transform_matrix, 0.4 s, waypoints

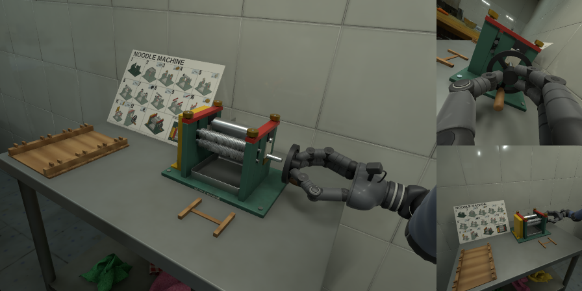R 631 -692 893, 48 88 0, 79 -44 42, 19, tips 0 -23 176, 15 19 177, -15 20 177. Camera 61 -482 1193, 91 -1 -42, 3 -100 8
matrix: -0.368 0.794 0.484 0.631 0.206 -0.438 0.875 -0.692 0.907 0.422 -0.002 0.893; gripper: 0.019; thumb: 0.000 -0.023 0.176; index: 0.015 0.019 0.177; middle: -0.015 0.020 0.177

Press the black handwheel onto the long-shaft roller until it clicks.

matrix: -0.370 0.788 0.492 0.637 0.209 -0.445 0.870 -0.685 0.905 0.426 0.000 0.894; gripper: 0.005; thumb: 0.000 0.005 0.163; index: 0.015 -0.004 0.168; middle: -0.015 -0.003 0.167
